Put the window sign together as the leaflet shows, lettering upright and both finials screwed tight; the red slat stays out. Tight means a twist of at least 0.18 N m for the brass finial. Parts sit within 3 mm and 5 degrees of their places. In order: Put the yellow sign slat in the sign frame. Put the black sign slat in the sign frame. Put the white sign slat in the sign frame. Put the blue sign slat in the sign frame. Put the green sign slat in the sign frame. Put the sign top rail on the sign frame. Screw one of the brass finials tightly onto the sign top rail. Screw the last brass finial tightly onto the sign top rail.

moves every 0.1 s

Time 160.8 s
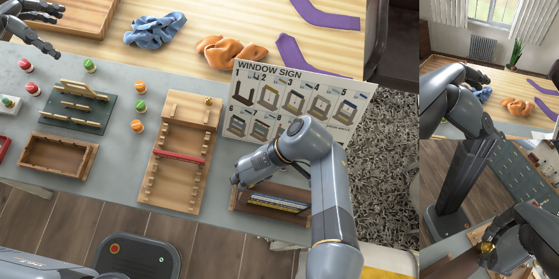C570 R527695296500600499404500472018t517528624i525562625m506563625r486543556e536617226 L419637365574567509513498401096t517513622i529394623m506393625r482393621e316653310

R500501499502555500500t502513497m500495498
R500501499501555500500t502514496i499494498m500494498
R500501500501554500500e484483459
R500500500501550500500
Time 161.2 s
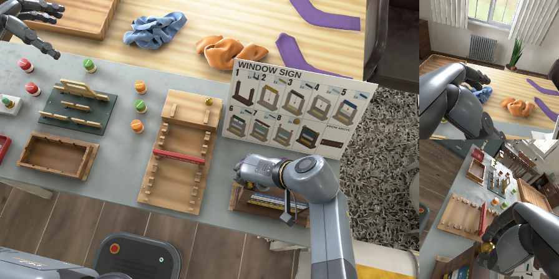C570 R527696296500600499414500551017t517529624i525563625m506563625r486543556e531610209 L418637365574567509513498401096t517513622i529394623m506393625r482393621e316653310

R500500500502532500500i499492498
Rt501514496m500493497
hold
R500500501500500500500
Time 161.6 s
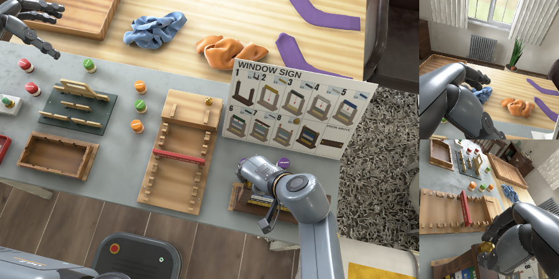C570 R527696296500600501439499579017t517529623i525563625m506563625r486543556e527607204 L418637365574567509513498401096t517513622i529394623m506393625r482393621e316653310

R500500500
hold
hold
R500500500500497499500t501507499i500496499m500496499
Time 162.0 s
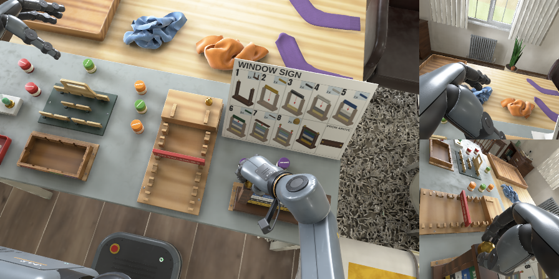C570 R527695296500600501439499579017t517529623i525563625m506563625r486543556e527607203 L419637365574567509513498401096t517513622i529394623m506393625r482393621e316653310

R500500500500494499500t500501500i500499500m500499500
R500500500500489500500t500499500i500501500m500501500
R501501500499481500500t500499500i500502500m500502500
R501501500499467500500t500498500i500502500m500502500
